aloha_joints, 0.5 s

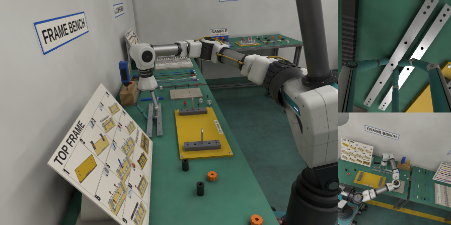R joints 122 53 -95 87 -83 96 27, 641 -270 7, 0 -1 -100, -99 -12 0, 21, tips 0 -22 199, 11 9 198, -11 9 198. Torso joints 130. Base. Camera 444 651 510, 11 -88 -46, -99 -9 -7
[2.134, 0.928, -1.665, 1.524, -1.441, 1.679, 0.471, 0.12, 0.000, -0.022, 0.199, 0.011, 0.009, 0.198, -0.011, 0.009, 0.198, 0.130, 0.000, 0.000, 0.000]

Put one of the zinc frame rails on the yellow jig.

[2.120, 0.932, -1.668, 1.530, -1.449, 1.664, 0.472, 0.03, 0.000, -0.013, 0.197, 0.008, 0.003, 0.196, -0.008, 0.003, 0.196, 0.130, 0.000, 0.000, 0.000]
